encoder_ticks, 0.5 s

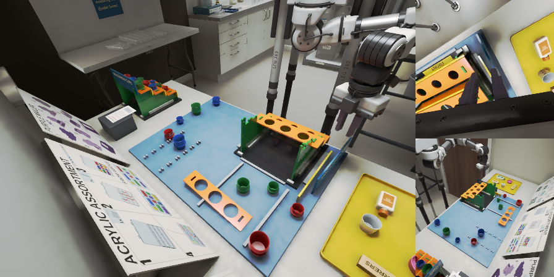R joints -100 100 84 123 -101 -90 -1, 557 239 149, 0 0 -100, 40 92 0, 24. Torso joints 671. Base. Camera 1145 234 554, -56 -51 -66, -61 79 -9
911,3182,3000,3453,893,1028,2041,24,671,0,0,2048

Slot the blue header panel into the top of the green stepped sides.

899,3165,3050,3446,934,1058,1908,23,672,0,0,2048
